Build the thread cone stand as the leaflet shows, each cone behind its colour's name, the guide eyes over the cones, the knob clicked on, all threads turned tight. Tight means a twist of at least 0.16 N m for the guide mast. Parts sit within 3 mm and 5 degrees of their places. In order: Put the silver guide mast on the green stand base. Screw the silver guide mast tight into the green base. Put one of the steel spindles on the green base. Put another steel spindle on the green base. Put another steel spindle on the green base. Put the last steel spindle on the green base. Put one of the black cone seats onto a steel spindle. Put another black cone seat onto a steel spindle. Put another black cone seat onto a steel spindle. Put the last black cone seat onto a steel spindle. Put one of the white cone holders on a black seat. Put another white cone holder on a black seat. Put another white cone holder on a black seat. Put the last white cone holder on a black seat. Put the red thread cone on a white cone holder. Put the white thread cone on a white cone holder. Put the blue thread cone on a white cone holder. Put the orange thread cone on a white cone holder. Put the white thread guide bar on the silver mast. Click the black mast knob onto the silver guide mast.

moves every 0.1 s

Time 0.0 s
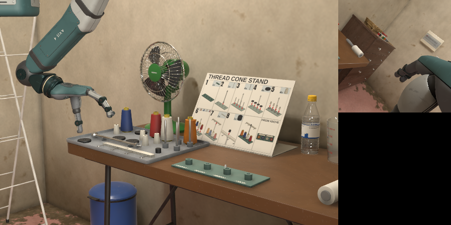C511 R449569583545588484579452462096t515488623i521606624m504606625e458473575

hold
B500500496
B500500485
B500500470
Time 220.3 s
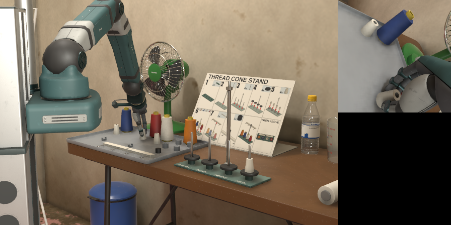C511 R473613744515599499509500600015t515532624i524561625m506562625e451491664

R501455497m500496499
R501447496
R502444494
R503444491500501500500
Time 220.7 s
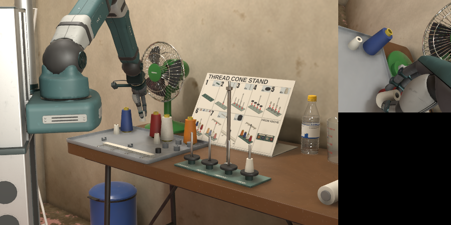C511 R473592742516599499509500600015t515532624i524561625m506562625e449476655

R505444487500502500500
R506445484
R507447480499502500500
R508450476499503501500
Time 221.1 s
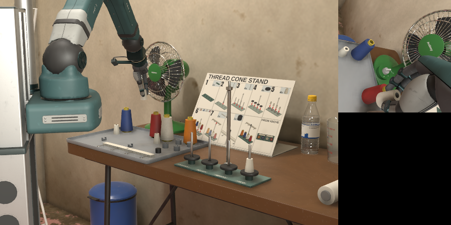C511 R475572737516599499511499599015t515532624i524561625m506562625e446462642

R510453471499504501500
R512455466499504500500
R513460461500505500500
R515466457500506500500
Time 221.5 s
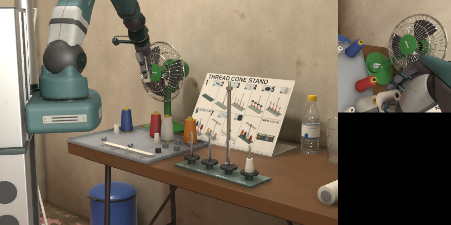C511 R479551722515599498517499598015t515532624i524561625m506562625e443451625

R516472453499507501500
R518477450499508501500
R519483448499509501500
R519488446499510500500
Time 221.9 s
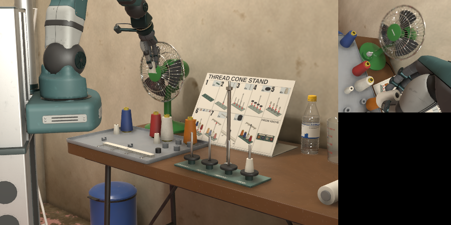C511 R485541702514599497528499596015t515532624i524561625m506562625e438444607

R519493445499510500500
R520497444499511500500
R521499444499512500500
R521500444499513500500
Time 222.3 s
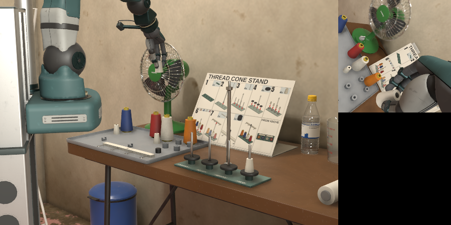C511 R491539683513599495541499591015t515532624i524561625m506562625e431442593

R521501444499514500500
R521501443499515500500
R521500443499515500500
R522500443499516500500
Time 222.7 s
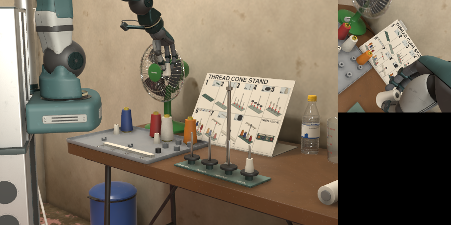C511 R498539660511599493558499581015t515532624i524561625m506562625e423442584

R523500443499517500500
R526501444499518500500
R532501448499518500500
R540501453499517500500
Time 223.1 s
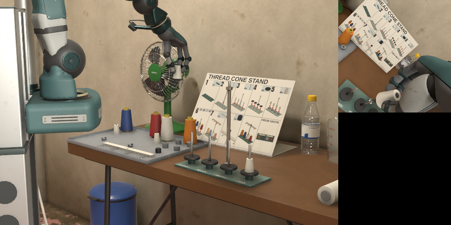C511 R508539636508599490578500563015t515532624i524561625m506562625e417443583

R549501464499514499500
R555502474499511499500
R557507485499508500500
R554514493500506500500
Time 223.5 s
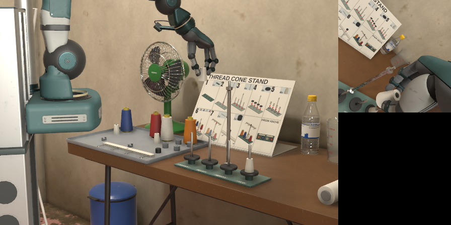C511 R529540627506599488587501549015t515532624i524561625m506562625e431442591

R545526497500504499500
R534536498
R523543498
R516545499500501499500
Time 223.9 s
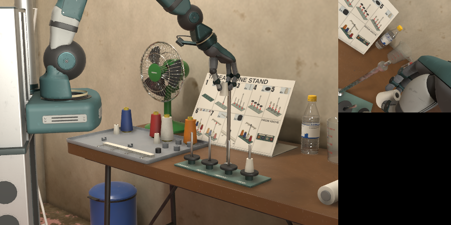C511 R543553626506599487589501546015t515532624i524561625m506562625e451445596

R511546500
R507545500
R504544500
R502542499
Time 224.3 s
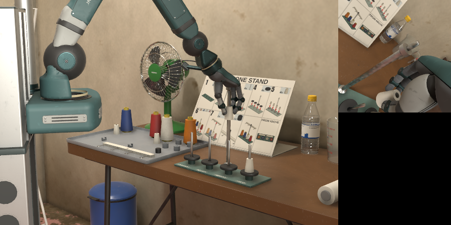C511 R547570626506599487589500545015t515532624i524561625m506562625e466451601

R501537499
R500531500
R500518500
hold
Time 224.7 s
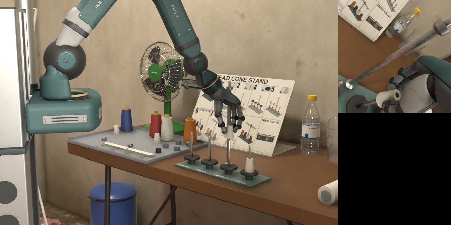C511 R547585626506599487589500545015t515532624i524561625m506562625e475457603

R500500500
hold
hold
R500501500
R499503500
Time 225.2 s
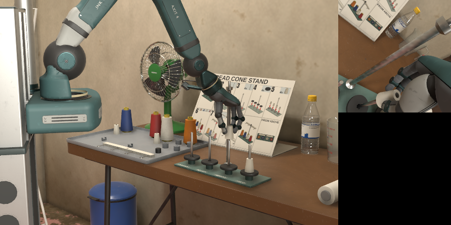C511 R547585626506599487589500545015t515532624i524561625m506562625e476457603

R499505500
R500505500
R500504500
R500504500
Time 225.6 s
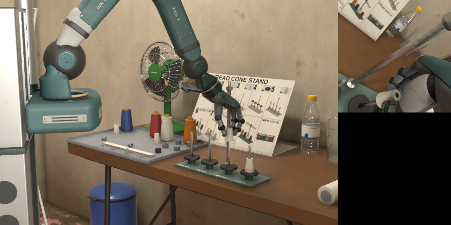C511 R547587626506599487589500545015t515532624i524561625m506562625e477458604

R500505500
R500505500
R500503500
hold
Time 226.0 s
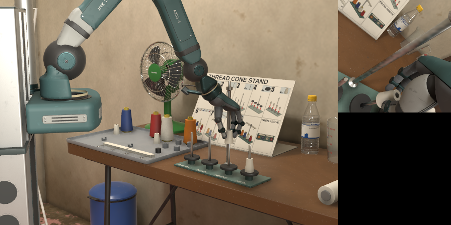C511 R547589626506599488589500545015t515532624i524561625m506562625e478459604

Rt502509498i498493498
hold
hold
R500513499
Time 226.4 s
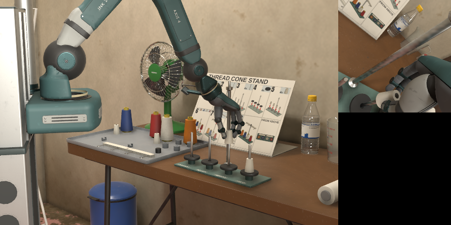C511 R547589626506599488589500545015t516531624i524561625m506562625e478459604

R500526499
R501535500
R501535500
R499530500
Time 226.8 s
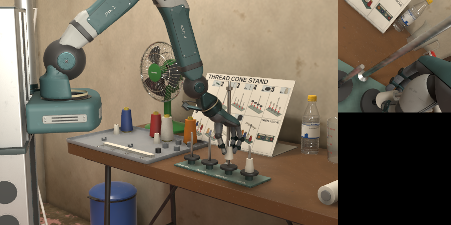C511 R547603626506599487589500545015t516531624i524561625m506562625e487467607

R499523500
R500512500
R500504500
hold
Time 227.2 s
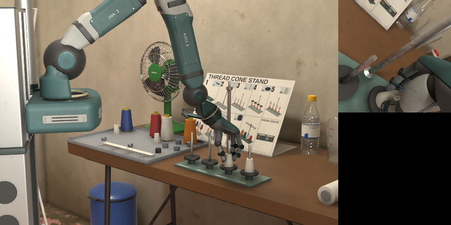C511 R547608626506599487589500545015t516531624i524561625m506562625e491472608

hold
hold
Rt500505499i499497499m500498499
Rt501500500i500499500m500499500
Rt500498500i500502500m500502500
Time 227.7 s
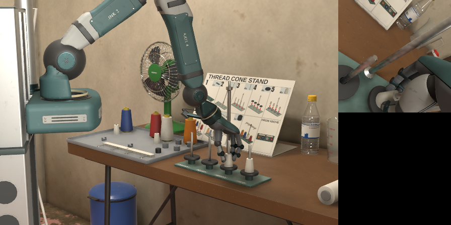C511 R547608626506599487589500545017t516530625i524562626m506562625e491472608

Rt500496500i500504500m500505500
Rt500494500i500508500m500508500
Rm500506500
Rt500497500i500504500m500503500
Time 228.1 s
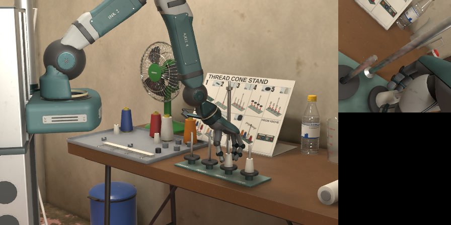C511 R547608626506599487589500545029t515525625i524569626m506569625e491472608

Ri500501500
R500492500
R500478500
R498463500
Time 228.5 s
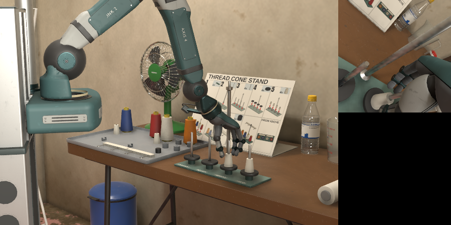C511 R547604626506599487589500545031t515524625i524570626m506570625e489469607

R495452500
R489448501500499500500
R482448501500498500500
R472456502500497501500
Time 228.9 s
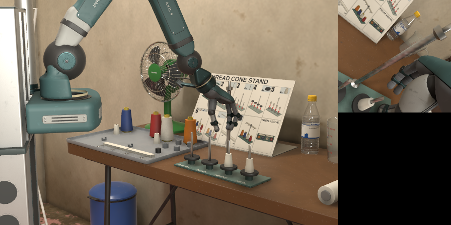C511 R541580626507599488588499547031t515524625i524570626m506570625e472455603

R460469504500496501500
R453480510499493500500
R452488519499489500500
R457492529498485499500
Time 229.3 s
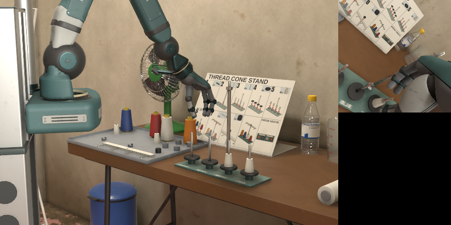C511 R523572632509599487582499557031t515524625i524570626m506570625e454446600

R465494537498483499500
R473494543498482498500
R478495546498482498500
R480495549498481497500
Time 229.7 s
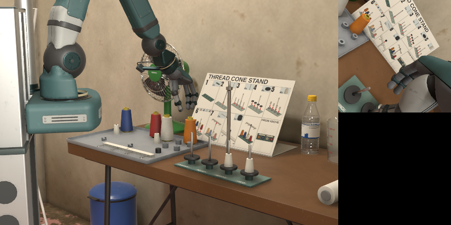C511 R513570648516598487565499576031t515524625i524570626m506570625e448445602

R482495551498481497500
R482494552499482497500
R481494553499482496500
R480494554499482496500
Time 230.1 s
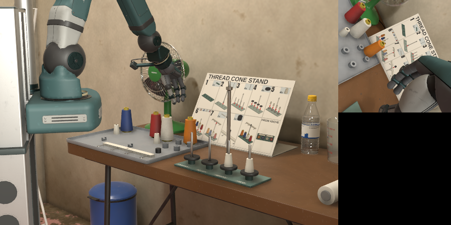C511 R507567666524597489546499589031t515524625i524570626m506570625e447446607

R480494555499482496500
R480494556499482496500
R480495556499483496500
R480496555499484496500
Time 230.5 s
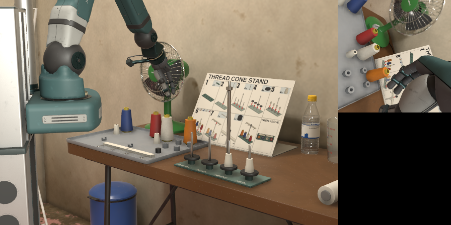C511 R500565687531595494522499597031t515524625i524570626m506570625e447448615

R480498555500484495500
R480503553500485495500
R481509551500486495500
R483516548500488496500
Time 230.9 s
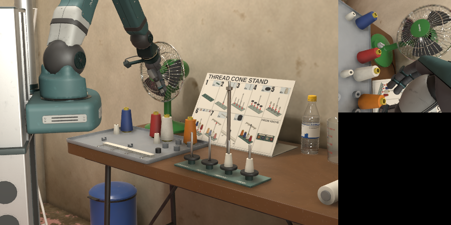C511 R493566711539592500499500600031t515524625i524570626m506570625e448452626

R484523543501490496500
R486530537501491497500
R488536530500493497500
R491540523500494498500
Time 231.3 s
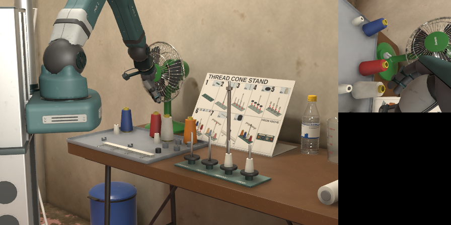C511 R489577724542590504489500599031t515524625i524570626m506570625e450461640

R493542516501496498500
R494542511501497499500
R496541507
R498539504
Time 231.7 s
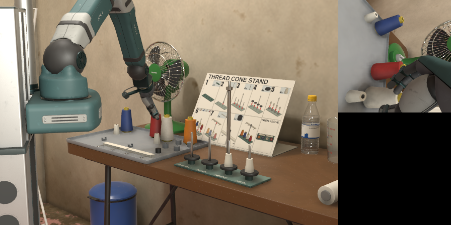C511 R487596729544590506485501599031t515524625i524570626m506570625e453473651

R499534502
R499524500
R499511500
hold
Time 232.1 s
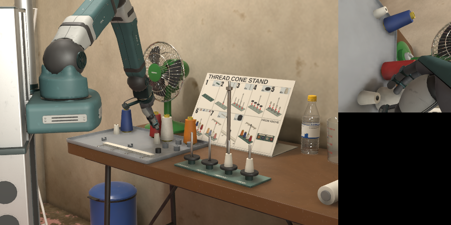C511 R487604730544590507485500599031t515524625i524570626m506570625e455480656

hold
hold
R500512499t500499500i500501500m500501501
R500524499
R501528500m500501500
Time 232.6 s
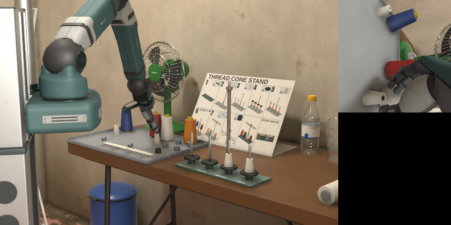C511 R487607729544590507485500599032t515524625i524570626m506570625e456483658

R501522501
R500513500
hold
hold
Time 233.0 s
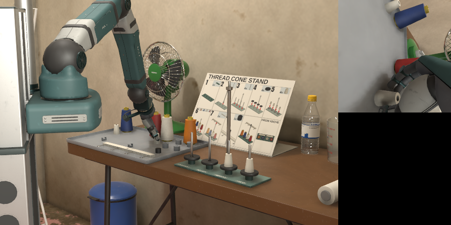C511 R487615730544590507485500599033t515523625i524571626m506571625e457488660

hold
Rt500506500i500494500m500495500
hold
Rt500506500i500494500m500495500
Rt500505500i500494500m500495500
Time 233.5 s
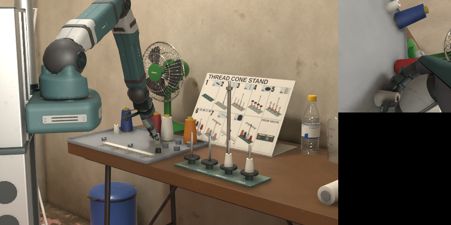C511 R487615730544590507485500599023t515528625i524565626m506567625e457488660

Rt500505500i500494500m500495500
Rt500501500i500499500m500495500
Rt500503499i500498499m500499500
Rt500507498i499496499m500499499
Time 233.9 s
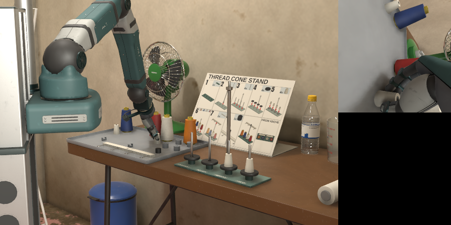C511 R487615730544590507485500599018t515530625i524562626m506562626e457488660

Rt501512497i499494498m500497498
Rt501512496i499493498m500495497
R501493498m500495498
R502480496
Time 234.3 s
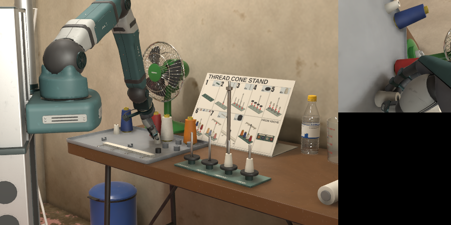C511 R487615730544590507485500599016t515531624i524561626m507562625e457487660

R507471486500502500500
R514472472500505500500
R520476462500507501500
R523479458500508501500t501509498i499497499m499494498
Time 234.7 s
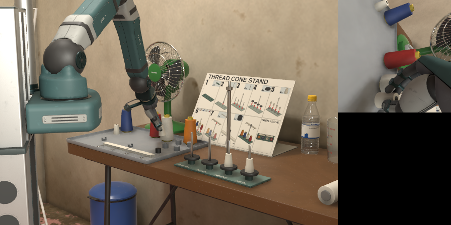C511 R492603720544590504491500600013t515533624i524558625m507563625e458476652

R524480456500509501500
R525481455499509501500
R526481455499510501500
R526481455500510501500
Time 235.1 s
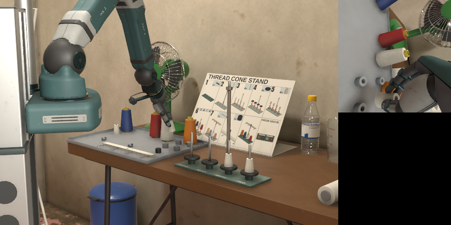C511 R500596704543590499502500600012t516533624i523558625m506563625e461467641

R525481455500511500500
R525481455500511500500
R526481454499511500500
R526482454499511501500
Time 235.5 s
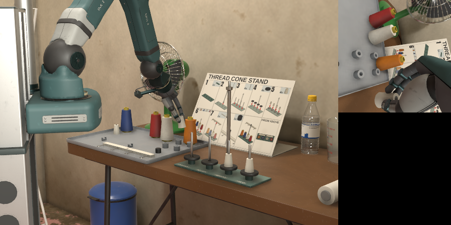C511 R510587683542591493519499598012t516533624i523558625m506563625e462459629

R526481454500512501500
R526481455500512500500
R526481454500512500500t499508497
R526481454499513501500
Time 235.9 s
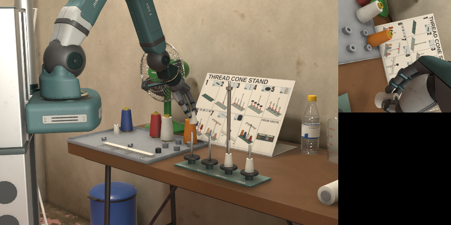C511 R520579665539591486535499594012t516533624i523558625m506563625e460453617

R527482454500513501500
R526484453500513500500
R524495457500512500500
R520512466499510500500
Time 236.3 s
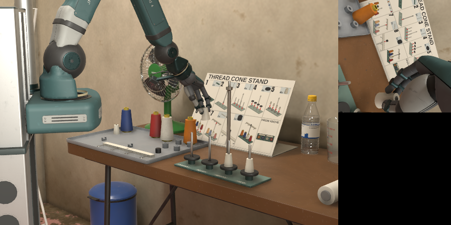C511 R528574649536591480550499587012t515533624i523558625m506563625e459449608

R514525477499506500500
R507530488499503500500t500508498m500493497
R503523494
R501511498
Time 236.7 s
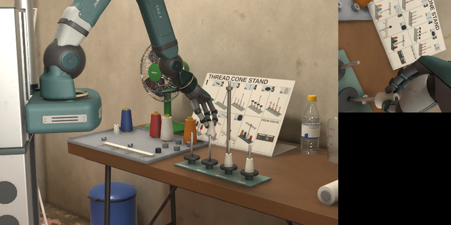C511 R533584641533591477556500583012t515533624i523558625m506562625e469455610

hold
hold
R500499500501502502500
R500498500502504504500
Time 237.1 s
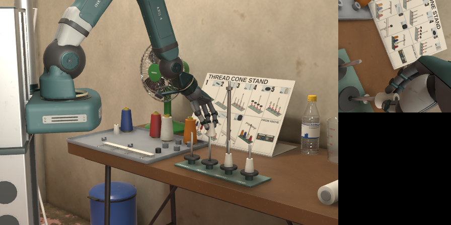C511 R533585641533592477557500582012t515533624i523558625m506562625e469455610

R500497500503506505500
R500497500503506505500
R500498501503505504500
R500498501502504504500
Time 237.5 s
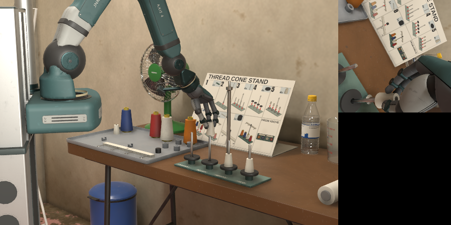C511 R532584641525595479564501577012t515533624i523558625m506562625e468454610

R500498500501503503500
hold
hold
hold
R500502500
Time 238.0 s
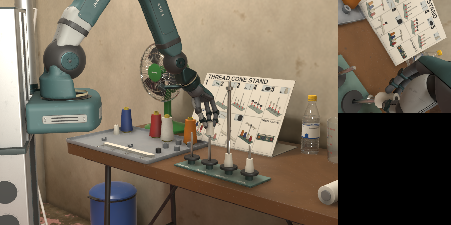C511 R532584641521595479566502575012t515533624i523558625m506562625e468454609

R500504500
R500505500
R500504500
R500504500
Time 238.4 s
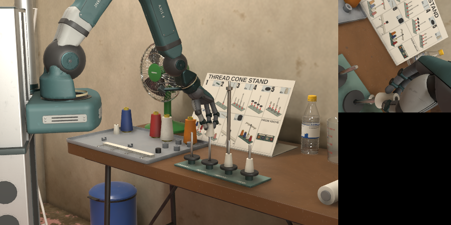C511 R532585641521595479566502575012t515533624i523558625m506562625e469455610

R500504500
R500505500
R500505500
hold
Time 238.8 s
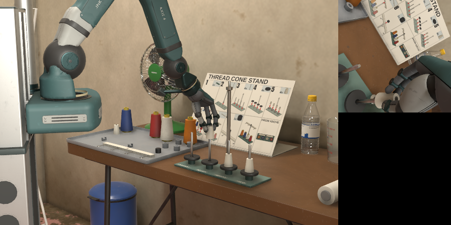C511 R532587641521595479566502575012t515533624i523558625m506562625e471456611

R500501500t499508498i500498500m500493497
hold
hold
hold
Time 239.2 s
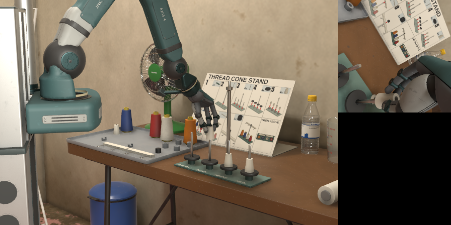C511 R532588641521595479566502575013t515533624i524557625m506562625e471456611

R499513499
R499526499
R500535500
R500535500
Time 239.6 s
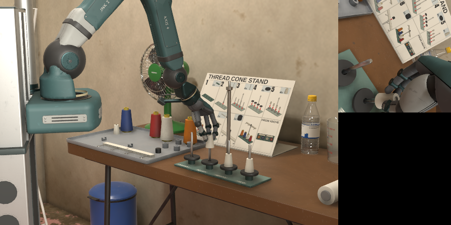C511 R532597641521595479566502575013t515533624i524557625m506562625e478462614

R499529500
R499522500
R500512500
hold
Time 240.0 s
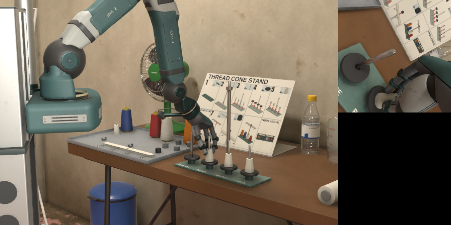C511 R532606641521595479566502575013t515533624i524557625m506562625e485469618

R500500500
hold
hold
Rt500507499m500495498
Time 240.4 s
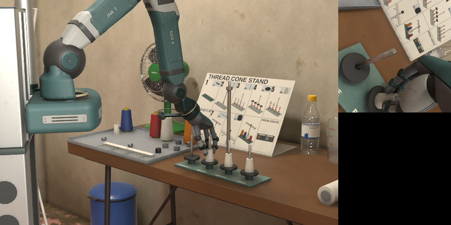C511 R532606641521595479566502575013t514533624i524557625m506562625e485469618

Rt500502500i500499500m500498500
Rt500499500i500501500m500501500
Rt500497500i500504500m500503500
Rt500495500i500506500m500505500
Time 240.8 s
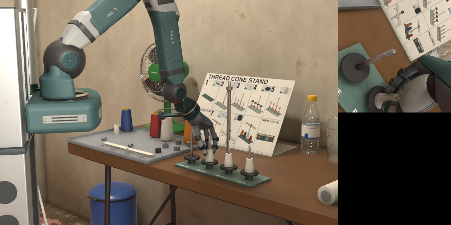C511 R532606641521595479566502575015t514531625i524558625m506564625e485469618

Rt501493500i500511500m500508500
Rt501495500m500504500
Ri500505500
hold
